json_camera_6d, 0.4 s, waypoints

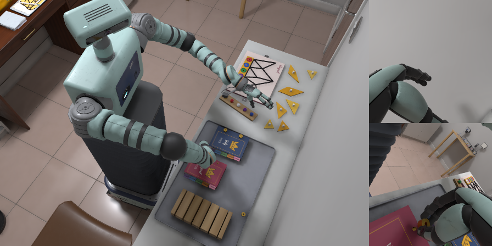R 83 140 1496, 1 50 87, 11 -86 49, 9, tips 12 28 104, 20 49 105, 5 50 106. L 342 -74 1431, 54 71 45, -59 -5 80, 81, tips 13 10 103, 20 -89 104, 6 -90 105. Base. Camera 1438, -2 -50 -87
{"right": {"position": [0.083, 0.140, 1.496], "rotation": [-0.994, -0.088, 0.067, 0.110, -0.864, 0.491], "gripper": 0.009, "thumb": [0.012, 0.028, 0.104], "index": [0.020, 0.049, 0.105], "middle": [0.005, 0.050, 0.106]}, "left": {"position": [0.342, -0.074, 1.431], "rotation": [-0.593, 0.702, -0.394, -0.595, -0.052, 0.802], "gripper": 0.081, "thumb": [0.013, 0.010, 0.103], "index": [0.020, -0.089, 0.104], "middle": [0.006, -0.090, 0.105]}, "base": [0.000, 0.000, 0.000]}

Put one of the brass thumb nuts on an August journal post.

{"right": {"position": [0.085, 0.138, 1.497], "rotation": [-0.994, -0.086, 0.071, 0.110, -0.865, 0.490], "gripper": 0.000, "thumb": [0.012, 0.038, 0.101], "index": [0.019, 0.045, 0.104], "middle": [0.005, 0.042, 0.102]}, "left": {"position": [0.342, -0.074, 1.432], "rotation": [-0.595, 0.698, -0.398, -0.599, -0.055, 0.799], "gripper": 0.081, "thumb": [0.013, 0.010, 0.103], "index": [0.020, -0.089, 0.104], "middle": [0.006, -0.090, 0.105]}, "base": [0.001, 0.000, 0.000]}
